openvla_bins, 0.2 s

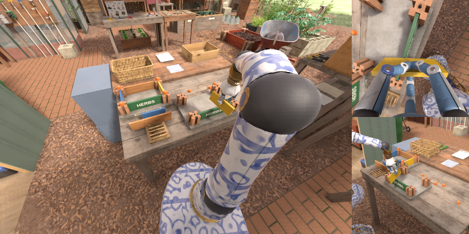R 269 -96 661, 6 44 90, 18 88 -44, 5, tips 0 -4 145, 5 4 145, -18 10 146. Base. Camera 642, 0 -64 -77

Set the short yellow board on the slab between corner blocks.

158 124 135 117 146 144 32 128 128 128 128 128 128 128 128 128 128 128 128
